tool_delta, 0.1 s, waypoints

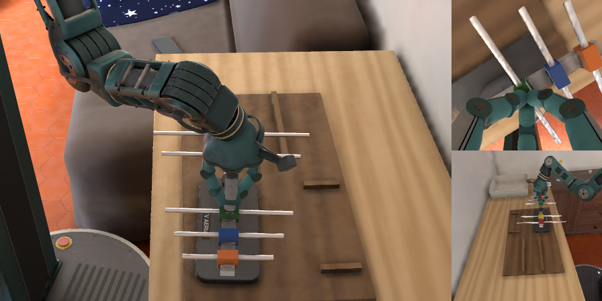R 25 770 714, -1 100 -8, -88 -5 -47, 2, tips 0 -8 153, 7 4 153, -9 5 153. Camera 916, 2 68 73, 100 -2 0

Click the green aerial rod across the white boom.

R500500500500500500499t500503500i498499499m505497500
